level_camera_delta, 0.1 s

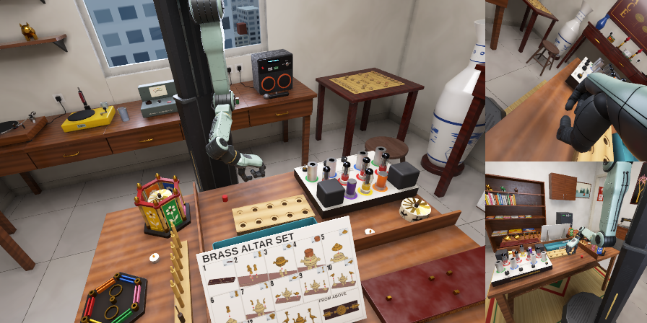R -23 734 927, 10 99 1, 93 -10 36, 5, tips 22 39 128, 24 73 130, 8 52 89, -13 48 80. Base. Camera 818, -6 56 82, 99 10 0

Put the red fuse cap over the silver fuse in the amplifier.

R452510488500517505499t500500500i500500500m500500501r500500500 B500500500
